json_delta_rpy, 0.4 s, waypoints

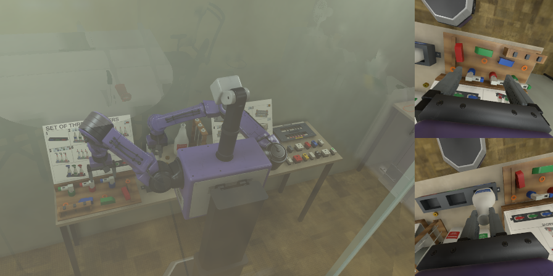R 410 175 223, 0 0 -100, -3 100 0, 25. L 374 442 171, 0 0 -100, -3 100 0, 94. Base. Camera -717 455 1361, 68 -33 -65, -34 -93 12

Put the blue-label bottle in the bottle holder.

{"right": {"position": {"x": 0.4, "y": 0.3, "z": -12.7}, "rotation": {"roll": 0.0, "pitch": -0.1, "yaw": 0.0}, "grip": 0.00}, "left": {"position": {"x": 0.6, "y": -0.2, "z": 0.0}}}
